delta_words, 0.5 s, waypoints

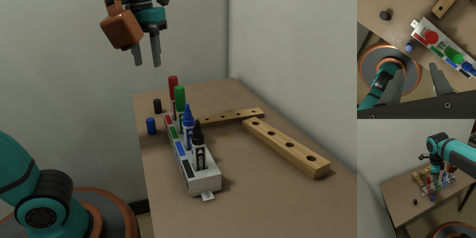R -94 178 622, 1 100 0, 89 -1 -45, 46. Camera 402, -4 49 87, 100 9 0

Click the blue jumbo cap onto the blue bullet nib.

R left 22 down 148 away 16 cw 11
